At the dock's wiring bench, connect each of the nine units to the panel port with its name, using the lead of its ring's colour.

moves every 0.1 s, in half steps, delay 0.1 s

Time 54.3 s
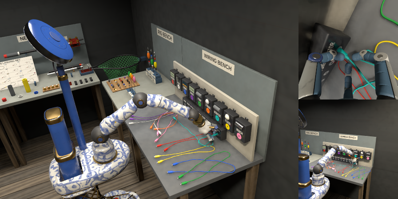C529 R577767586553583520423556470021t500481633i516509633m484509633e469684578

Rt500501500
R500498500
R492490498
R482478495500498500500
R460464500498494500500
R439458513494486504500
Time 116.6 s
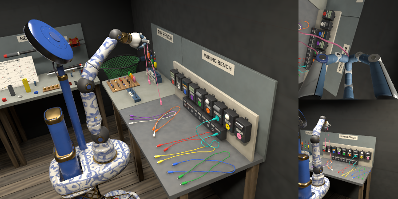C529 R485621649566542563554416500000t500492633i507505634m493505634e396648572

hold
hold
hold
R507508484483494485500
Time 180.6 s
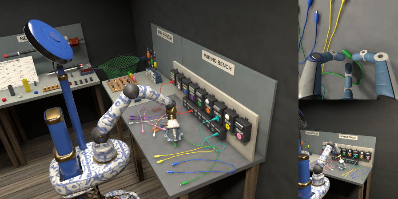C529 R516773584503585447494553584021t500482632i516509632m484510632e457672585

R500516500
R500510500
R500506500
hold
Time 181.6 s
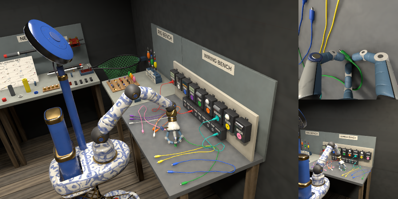C529 R516776583503585447494553584021t500482632i516509632m484510632e458673585

hold
Ri499500501m500500501
hold
hold
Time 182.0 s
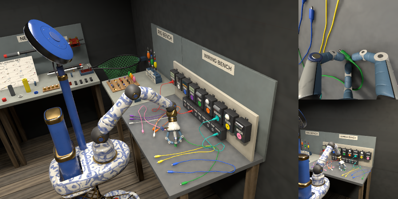C529 R516776584503585447494553585020t500482632i516508632m484509632e458673585

Ri496498500m504498500
Ri495498500
Rm504498500
Ri495498500m504498500
Ri500501500m504498501
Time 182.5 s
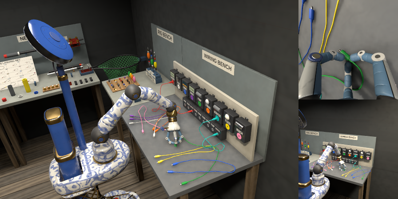C529 R516776583503585447495553585015t500482632i512506633m488506632e458673585

Rm504498501
R500504498m504498500
Ri499500499m501500499
Rt500503499i494497497m505498496
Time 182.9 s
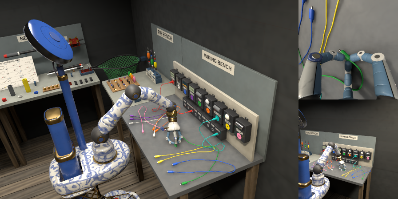C529 R516776583503585447494553584012t500482632i512506632m491505633e459673585

hold
hold
hold
R500490500
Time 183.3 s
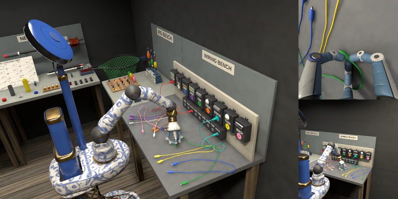C529 R516776583503585447495553584011t500483631i511506632m491505633e459673585

R500474500500496500500
R504450500500482502500t500502500m505498497
R512434503500466504500t500503499i494498497m506497496
R530434505498446508500t500503499i494498496m507497496
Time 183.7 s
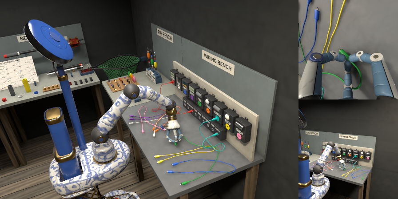C529 R517769583507585447486553584008t500485631i510504632m492504632e453668583

R546444508496428510500t500503499i492497496m508496495
R556458509489420511500t500503499i492497495m509496494
R558470509484418509500t500504499i491496495m510496494e493492482
R560482511480418507500i490496493m511496492
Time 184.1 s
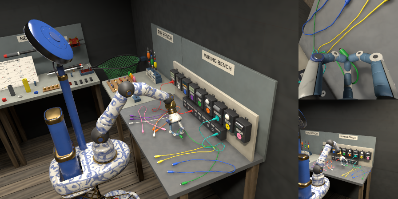C529 R526759585524584451448554566006t500487630i510504632m492503633e450665581

R560488511476420505500t500504499i489496493m511496492
R559494513468422504500t500503499i487496492m513496491
R561502515464424502500t500504499m513495491
R563508515460424500500i486495491m514495490
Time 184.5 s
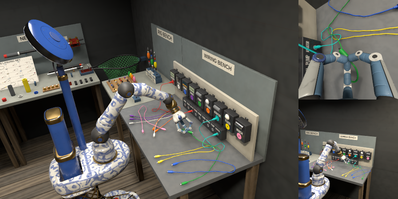C529 R541756588549576458418557507002t500490629i509502632m492502633e451666579

R563514515456428500500t500505498i485495490m515494489
R563524517452434498500t500505497i484494488m517493487
R561536519452442496500t500506496i483494487
R557540519464458496500t500507496m518493485
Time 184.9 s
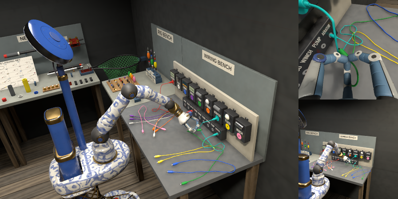C529 R555759592569563465429549449002t500491630i509502633m492501633e457671582

R549538518478474497500i482493486m519492485
R535530514490488498500t500508495i481493485m520492484e532534508
R523520511i481492484m520491483
R512508505500498498500t500509494i480492483m521491482
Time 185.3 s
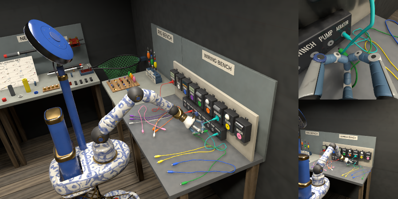C529 R565766595575558468439541432001t500491630i509502634m492501634e464678584

hold
R500500500
Rt500509494m522491481
hold
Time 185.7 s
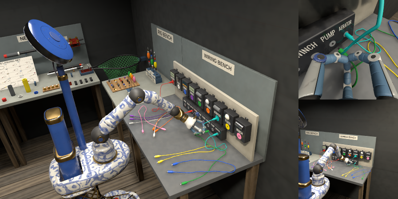C529 R566767596576557469440541431001t500492630i509501634m492501634e464679584

hold
hold
Ri479492482
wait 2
R504500502
R506500502
R508500504
R508500504
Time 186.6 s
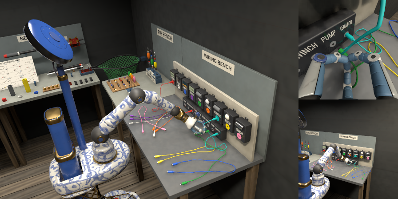C529 R567767596576557469440541431001t500492630i509501634m492501634e464679584

R508500504
R508500504
R508500504t500509494
R508502504
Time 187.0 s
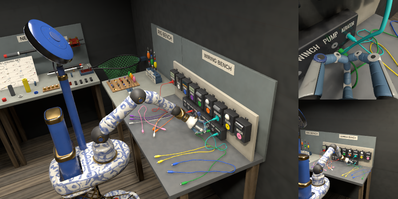C529 R569767597576557469440541431001t500492630i509501634m492501634e466681585

R510500504
R510500504
R508500504
R508498502
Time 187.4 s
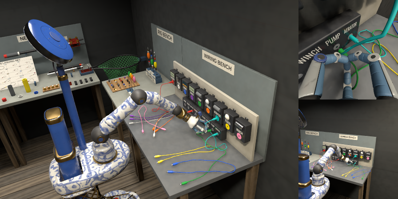C529 R570767598576557468440541431001t500492630i509502634m492501634e466682585

R508498502
R508500502
R510500504t500509494
R512500505
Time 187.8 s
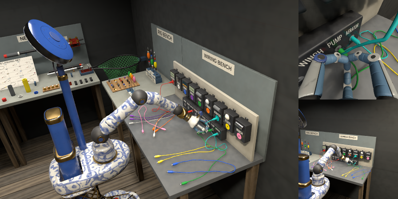C529 R572767598576557468440541431001t500492630i509502634m492502634e467684586

R512500505
R514500505i479491482
R516500507
R518500507
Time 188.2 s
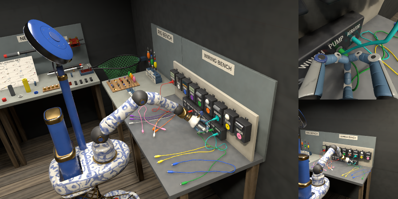C529 R573767599576557468440541431000t500493630i509503634m492502634e468685586

R514500505
R518500507t500508494
R520502509
R522502509
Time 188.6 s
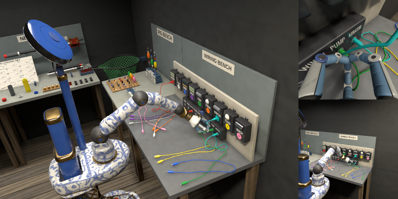C529 R574767599575557468440541431000t500494630i509504634m492504634e468685586

R526502509m523487481
R504504500500500500500
R502504500
hold
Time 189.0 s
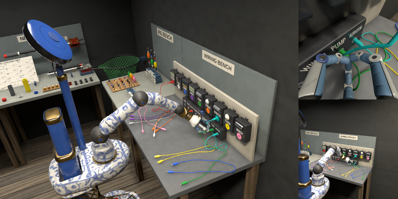C529 R574767599576557468440541431000t500495630i509504634m492504634e468685586

hold
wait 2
R502502502
R498500500
R496500498i478489481
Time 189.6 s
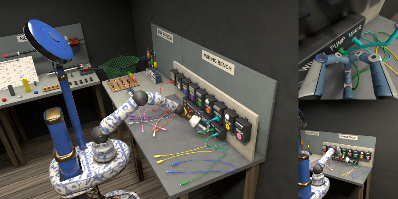C529 R574767599575557468440541431000t500494630i509503634m492503635e468685586

R494500498t500509493
R494500498t500508494i480491483m521490482
R494500498t500510493i479491481m522490480
Ri478491480m523490479
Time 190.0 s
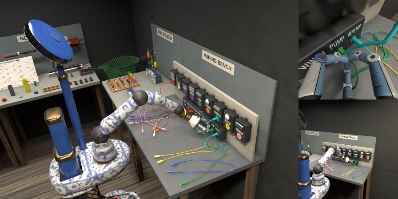C529 R573767599576557468440541431000t500492631i509501635m492501635e468684586

Rt500511492
hold
hold
hold
hold
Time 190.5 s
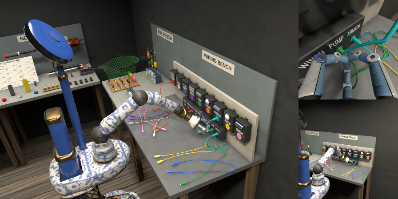C529 R573767599575557468440541431000t500492631i509501635m492501635e468684586

hold
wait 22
Rt500510492i479491481m522490480
Rt500505495i487496487m514495487
Rt500496500i499503495m501503495
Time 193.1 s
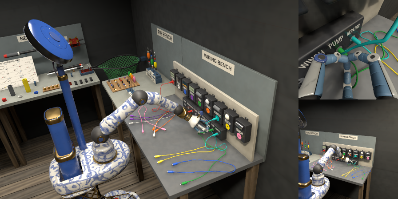C529 R573767599575557468440541431000t500492631i509501635m492501635e467684586

Rt500490502i507507498m493508498
R498500500t500491502i508508498m492509498
Rt500493502i508507500m491508500
Rt500496501i504503501m496503501
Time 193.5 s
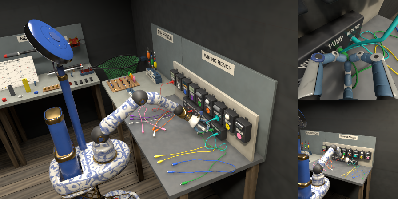C529 R572767599575557468440541431016t500484632i514507632m487508632e467684586

Ri501501501
Rt500499500
hold
Rt500501500
hold
R498498500
R488490503
